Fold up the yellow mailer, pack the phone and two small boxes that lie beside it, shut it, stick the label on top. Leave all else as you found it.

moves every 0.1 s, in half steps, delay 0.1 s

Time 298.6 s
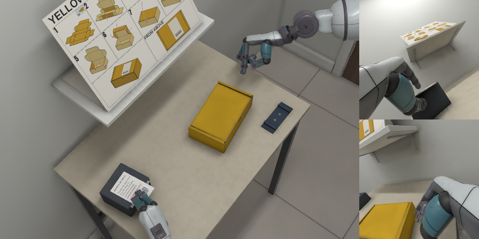C558 R536811493457564436417500556000t529553601i526559653m508554593e693760500 L451816373454553571529585456016t521467653i523416655m509446593e522775223

Lt500495500i500506500
Li500507500
Lt500496500i501507500
Lt500496500i501507500
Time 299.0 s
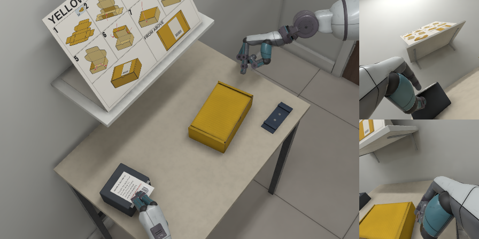C558 R536811493457564436417500556000t529553601i526559653m508554593e693760500 L451816373454553571529585456008t522463653i523422655m509446593e522775223

Li501507500
Lt500496500i501507500
Lt500496500
Lt500496500i500501499
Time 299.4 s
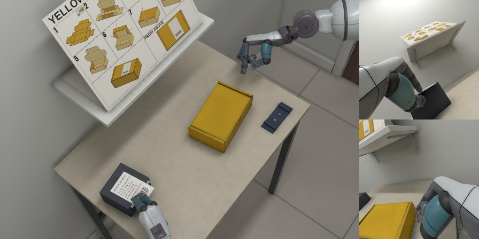C558 R536811493457564436417500556000t529553601i526559653m508554593e693760500 L451816373454553571529585456001t522459653i524429656m509446593e522775223

Lt500496500
Lt500496500
Lt499496500
Lt499496500
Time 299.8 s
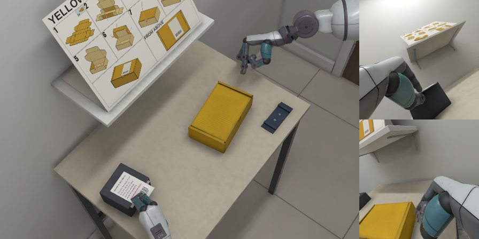C558 R536811493457564436417500556000t529553601i526559653m508554593e693760500 L451816373454553571529585456000t522454653i524428655m509446593e522775223

Lt499496500
Lt500499499i500502499
Lt501496498i501507498m500500498
Lm500500496
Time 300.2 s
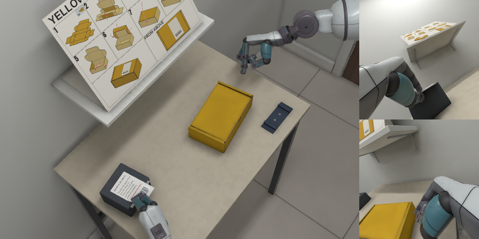C558 R536811493457564436417500556000t529553601i526559653m508554593e693760500 L451816373454553571529585456000t521450653i524428655m509446593e522775223

Lt501496499i501508498
Lt500495499m500500496
Lt501494498i502508497m500500496
Lt501493498i502509497m500500496
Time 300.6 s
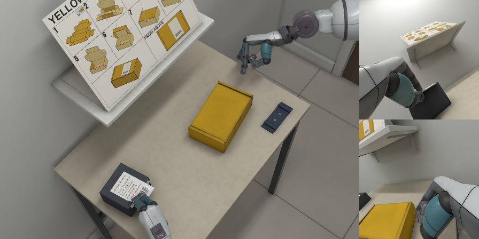C558 R536811493457564436417500556000t529553601i526559653m508554593e693760500 L451816373454553571529585456000t521449652i524430655m509446588e522775223

Lt501492497i502511496m500500496
Lm500500496
Lm500500496
Lm500500496
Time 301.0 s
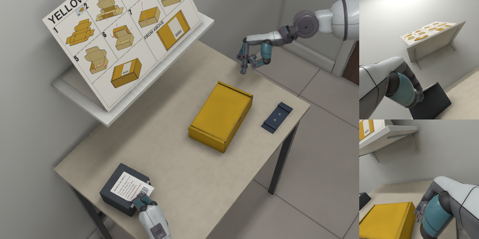C558 R536811493457564436417500556000t529553601i526559653m508554593e693760500 L451816373453553571529585456000t521448652i525430655m509446583e522775223

hold
Lm500499498
Lm500499498
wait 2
R486496484508492504500 L502494499
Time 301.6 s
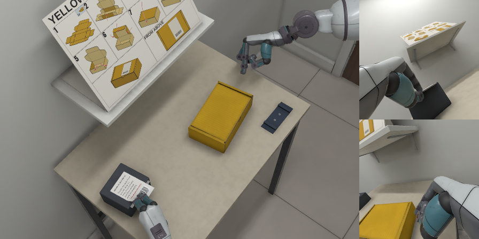C558 R536811493457564436417500556000t529553601i526559653m508554593e693760500 L451816373453553571529585456000t521448652i525430654m509445579e522775223

R473492469515484508500 L505484496
R463490458518480509500 L511472494
R465488459518482509500 L517464488
R467488458516482511500e463506502 L525448486t502496499i500505499m500499500
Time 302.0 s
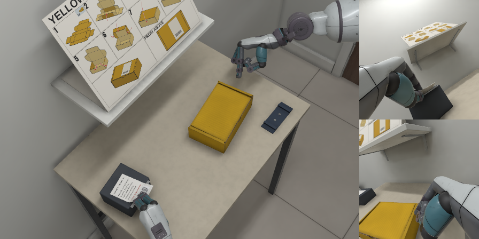C558 R530810488461568438412491546000t529553601i526559653m508554593e689762501 L452813373453553571529585456000t521448652i525432654m509445579e522774222

R468488460516482511500 L528438482t502498500i500503500
R466488461516480511500 L540422474i500503499
R466488461518480509500 L553418474m500500501
R466490461518480509500 L563434505504498499500t502496499
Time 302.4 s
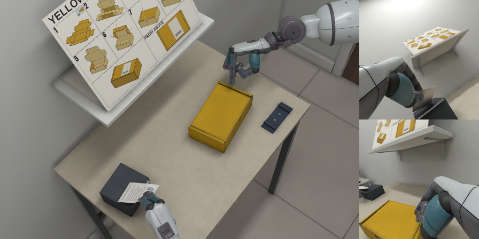C558 R524808480464572441408480533000t529553601i526559653m508554593e682763501 L459800368453553571529585456000t521449652i525432654m509444579e528768216

R467488458518482509500 L568464545509496495500
R465492459516482510500e463508497 L567490581512496492500t502495498i501505498
R464494461516482510500e459506497 L567502594511496490500t502494498i501506498m500500499
R464490461516480511500e461508496 L568504598511496490500t502493498i501508498
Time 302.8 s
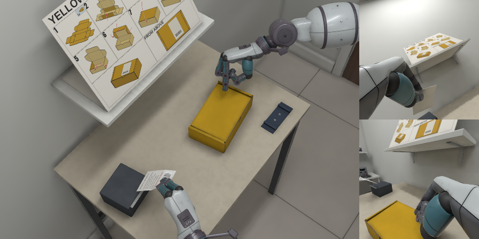C558 R517806472466577446406471518000t530553601i526559653m508554593e675765501 L472793378454551573534586461000t521448652i525432654m509444579e527767217

R466490461516480511500e456510495 L571504594512494492500t502492497i501509497
R467488458518482509500e458510495 L572500596512494492500e439558590
R467490458518482509500e458508493 L572502596512496492500t503491497e440558600
R466490461516482510500e458508493 L570502597512496492500e444560611
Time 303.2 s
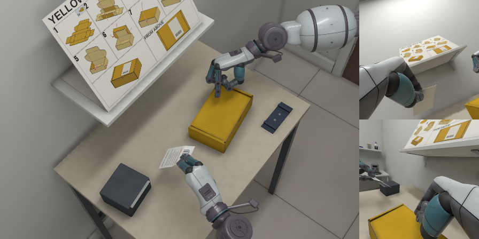C558 R510804464468581452407464501000t530553601i526559653m508554593e666767500 L486793397454548575541586469000t521448652i525433654m509444579e516779232

R466490461516480510500e455508492 L570506597512494492500e448568618
R468488460518480511500 L570502597512494492500e455570626
R467488458518482511500 L570504597512494492500e464570634
R468490460516482510500 L571502594512494492500e474570637
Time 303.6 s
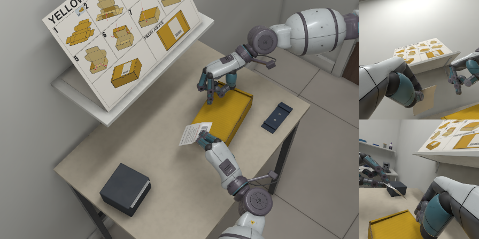C558 R504802456469585457411459484000t530553601i526559653m508554593e657768498 L500794416455545577547585478000t521448652i525433654m509444578e505792255

R468490462516482510500 L572504596511494490500e482568643
R479498480513484508500 L572504596511496490500e493566645
R491506505511490507500 L570502597512496492500e504564646
R510514537506494504500 L572502596512494492500e512560646
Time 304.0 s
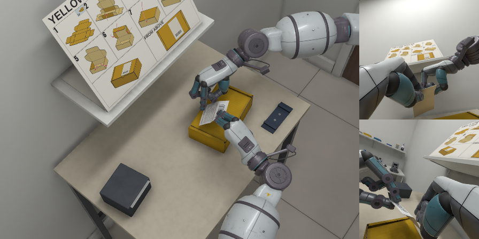C558 R498801450468587463416456469000t530553600i526559653m508554593e648769496 L514795436455542579553583486000t521448652i525433654m509444578e502805284

R520518554 L567502589510494492500e520552637
R516514543 L545502559507496496500e517534589
R508506516 L518500523
hold
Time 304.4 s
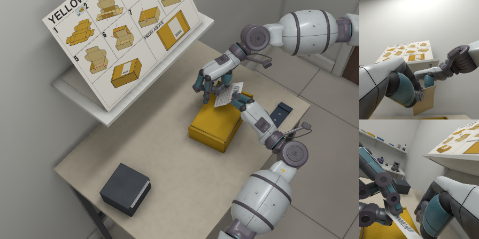C558 R501804459467587463417455467000t530553600i526559653m508554593e651774496 L525795451454539580557582493000t521448652i525433654m509444578e505815309

R499498496 L498498494
hold
R503502509 L495506504497506503500
R508504516 L484510503490514509500
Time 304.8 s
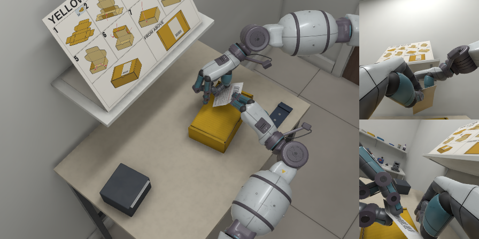C558 R501804458468587464417455467000t530554600i526559653m508554593e651774496 L525795450454539580557582493000t521448652i525433654m509444578e505816309

R509506522 L473514501485522513500
R512506523 L470514499484524516500
R512508523 L473518501484526514500e482450439
R511510522 L475518502485524513500e484452446
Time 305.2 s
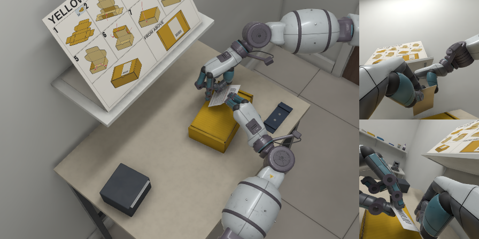C558 R503805463468587464417455467000t530554600i526559653m508554593e653775497 L521798451461543582547585478000t521448652i525433654m509444578e502810301

R511514520 L481518500489518510500
R512518517 L489524499493510504500
R511522515 L499524498
R509524510 L508524497500502500500
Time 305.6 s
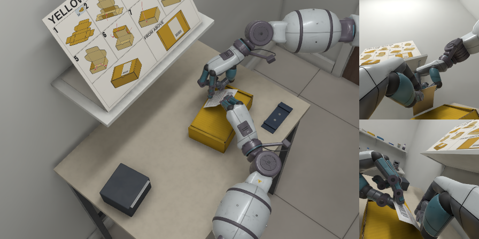C558 R505808467468587464417455467000t530554600i526559653m508554593e655777497 L518802451467546583540586468000t521448652i525433654m509444578e500804293

R506526504 L511524496
R502526499e502508499 L511526494e505512496
R500522500 L507522496
R500512500
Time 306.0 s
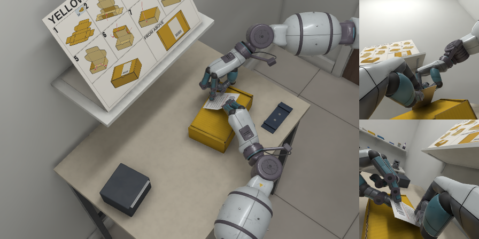C558 R506813467468587464417455467000t530554600i526559653m508554593e657780497 L520807450468546583539586468000t521448652i525433654m509444578e501807292

hold
L500500500
hold
hold
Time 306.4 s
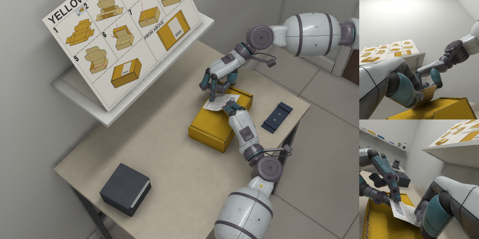C558 R506814468468587464417455467000t530554600i526559653m508554593e657780497 L520808450468546583539586468000t521448652i525433654m509444578e501807292

hold
R502498499
hold
hold
R499500498
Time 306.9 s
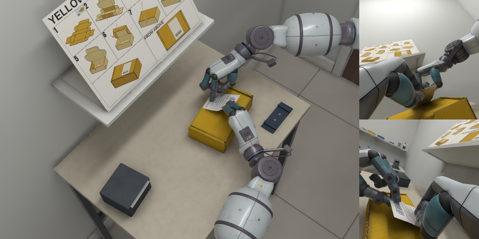C558 R507813468468587464417455467000t530554600i526559653m508554593e657780497 L520808450468546583539586468000t521448652i525433654m509444578e501807292

hold
hold
hold
R500504500
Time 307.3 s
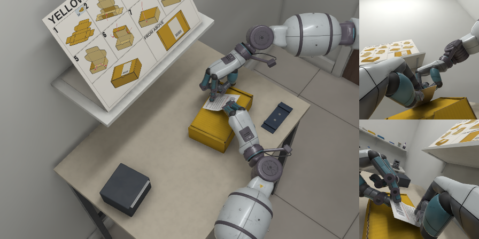C558 R507813467468587464417456467000t530554600i526559653m508554593e657780497 L520808450468546583539586468000t521448652i525433654m509444578e501807292

R500508500
R500510500
R500510500
R500510500
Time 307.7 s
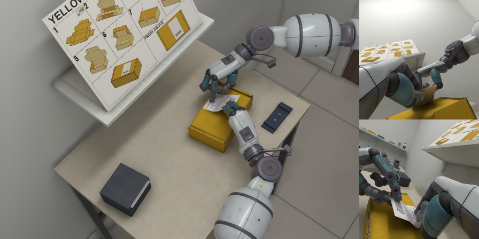C558 R507815467468587464417456467000t530554600i526559653m508554593e657781497 L520808450468546583539586468000t521448652i525433654m509444578e501807292

R500510500 Lt504490497i501507498
R498510501
hold
hold
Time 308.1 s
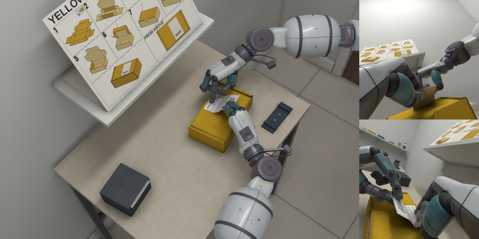C558 R507816467467587464417455467000t530554600i526559653m508554593e657782497 L520808450468546583539586468000t522448652i525432654m509444578e501807292

hold
Ri500502501
hold
R500510500
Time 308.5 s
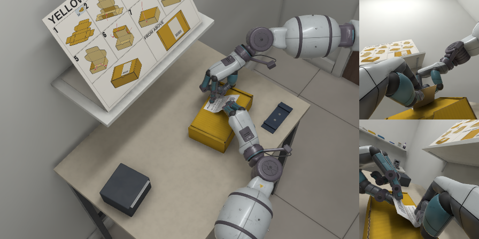C558 R507816467467587464417455467000t530554600i526559653m508554593e657782497 L520808450468546583539586468000t522448652i525432655m509444578e501807292

hold
hold
Ri499500500 Lt502495499i501504499
Lt499500500i500501500
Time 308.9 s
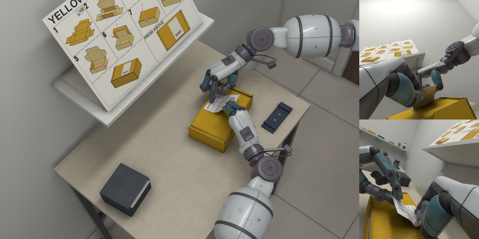C558 R507816467467587464417455467000t530555600i526560654m508554593e657782497 L520808450468546583539586468000t522448652i525432655m509444578e501807292

Lt500501500i500499500
R498510501
L500500500t501500500i500498500
Lt501500500
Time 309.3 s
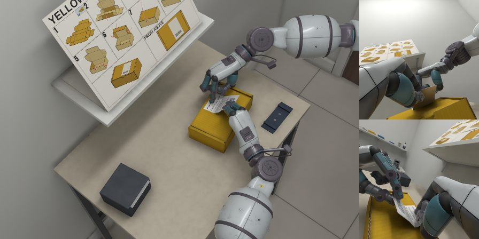C558 R507816467467587464417455467000t530555600i526560654m508554593e657782497 L520808450468546583539586468000t521450653i525431655m509444578e501807292

Lt501505500i499495500m500500501
Lt501512500i498491500m500500502
Ri500499500 Lt501515499m500502509
Lt501514499i499494500m500501506
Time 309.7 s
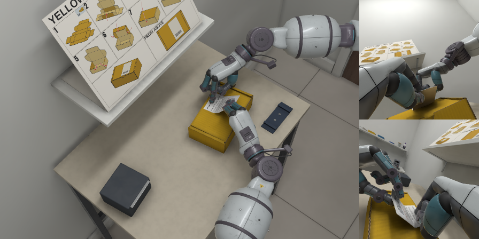C558 R507816467467587464417455467000t530555600i526560654m508554593e657782497 L520808450468546583539586468000t521455653i524427655m509444579e501807292

R498510501 Lt501509499m500501509
Lm500500506
Lt501501500m499500506
Ri500498499 Lt501499501
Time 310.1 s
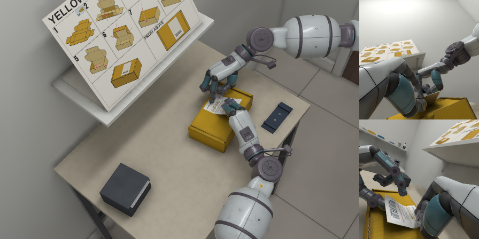C558 R507816467467587464417455467000t530555600i526560654m508554593e657782497 L520808450468546583539586468016t521470652i523421655m509446589e501807292

R498512501 L502500499t501497501
Ri500497499 L502498499t501496501m500500501
Ri499500500 L504500499t501495500
Ri499500500 L506500498t501495500
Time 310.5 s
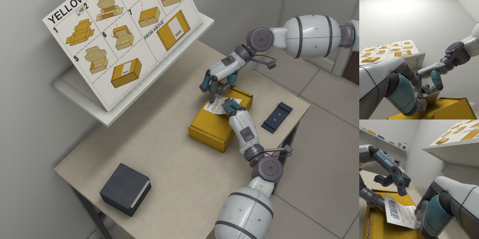C558 R507816467467587464417455467000t530555600i526560654m508554593e657782497 L521808450468546583539586468015t521468653i523421655m508446592e501807292

R500510500i500498499 L509500495t502495500
Ri500497499 L511498494t502495500
Ri500498499 L511498494
L511496494
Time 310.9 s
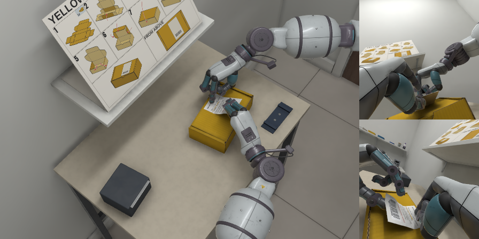C558 R507816467467587463417455467000t530555600i526559653m508554593e657782497 L522808450468546583539586468012t520465654i523421655m508446593e502808292

R499512503i500498499 L509498495t503497499
Ri499500500 L509498495
Ri500501500 L512498492
Ri500501500 L519496487e499496496
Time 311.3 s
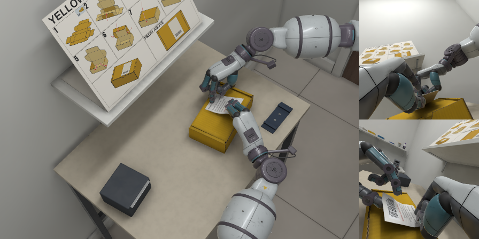C558 R507816467467587463417455467000t530555600i526559653m508554593e657782497 L523807449468546583539586468009t521462653i523421655m508446593e502808292

R500510500 L524494484e498496494
Ri499503501 L523492480t500500501e499496492
Ri500497499 L518490467t500501500e501494477
Ri499503501 L508486449t499501500e499486452
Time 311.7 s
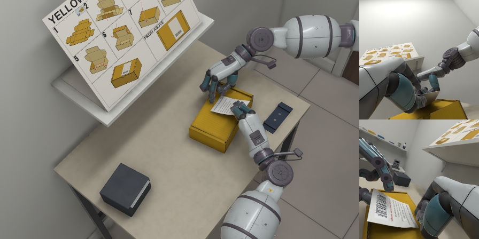C558 R507816467467587464417455467000t530555600i526561653m508554593e657782497 L528806445468546583539586468008t523461653i523421655m508446593e502808291

R498512501i499502500 L488484430t499502500e500472424
Ri500501500 L458482417e505458395
R498510501i501494498 L435480412e512446376
Ri501492497 L428482410t499501500e519440372
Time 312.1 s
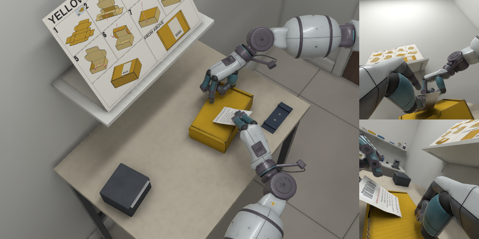C558 R507816467467587464417455467000t530555600i526561653m508554593e657782497 L526802432467546583539586468009t522463653i523421655m508446593e502803277

Ri501491497 L443486428
R500512500i501495498 L471492463t499501500
Ri501494498
Ri501492497 L499502504
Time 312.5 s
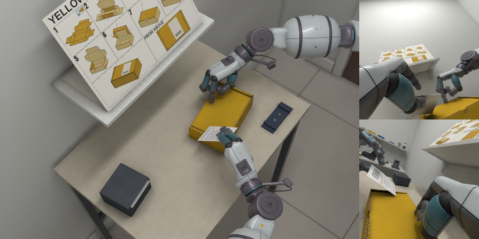C558 R506816467467587464417455467000t530555600i526558653m508554593e657782497 L515799418468546583539586468010t522464653i523421655m508446593e505794257

Lt499500500
Ri502489495
Ri502489495
Ri502489495
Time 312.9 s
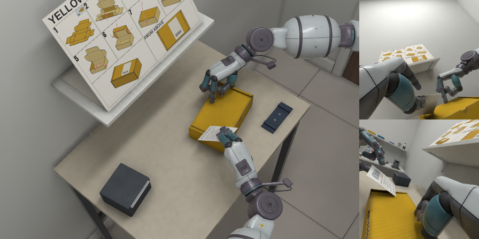C558 R506816467467587464417455467000t530555600i526558653m508554593e657782497 L515799418468546583539586468010t521464653i523421655m508446593e505794257

Ri502490495
Ri502489495
Lt501499500
R501512502i502490495
Ri502490495
